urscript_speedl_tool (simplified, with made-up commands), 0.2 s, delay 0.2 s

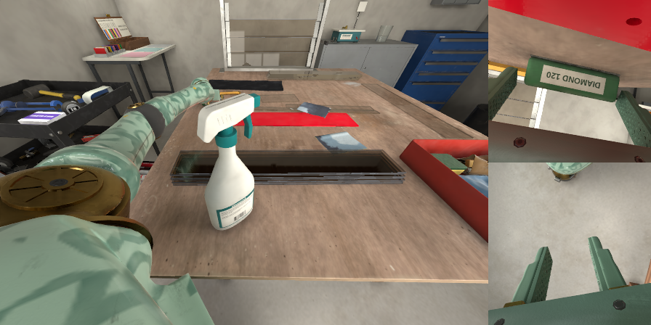R 337 280 -63, -25 95 -21, -33 12 94, 41. L -169 327 837, -5 50 87, -100 0 -6, 109. Base. Head 50 42. Camera 355, 0 67 74, 100 0 0

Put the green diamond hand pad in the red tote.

right: speedl(in_tool([0.000, 0.000, 0.000, 0.00, 0.00, 0.00]), a=5)
right: rq_move(160)
left: speedl(in_tool([-0.003, 0.003, 0.021, 0.00, 0.00, 0.00]), a=5)
left: rq_move(3)
set_base([0.000, 0.000, 0.00])
set_head([0.00, 0.00])
